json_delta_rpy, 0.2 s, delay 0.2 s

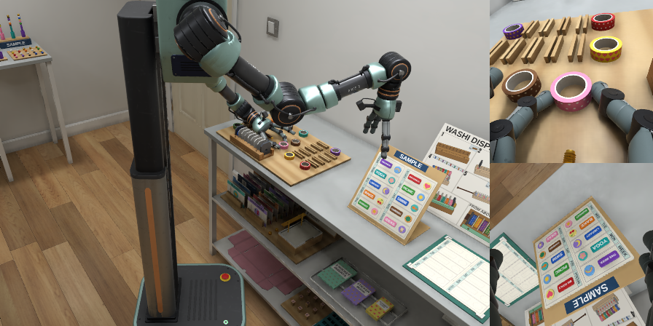R 594 -113 306, 0 0 -100, 0 100 0, 126, tips 0 -75 146, 12 74 147, -12 74 147. L 378 345 32, 68 -64 -35, -72 -66 -21, 58, tips 0 27 150, 12 -71 147, -12 -24 150. Base. Camera 115 -1217 943, 6 84 -55, 100 -5 4

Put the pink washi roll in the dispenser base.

{"left": {"position": {"x": -2.5, "y": -1.8, "z": 31.8}, "rotation": {"roll": 1.6, "pitch": 1.4, "yaw": 0.0}, "grip": 0.34, "middle": {"middle_x": 1.0, "middle_y": 1.0, "middle_z": 0.6}}}
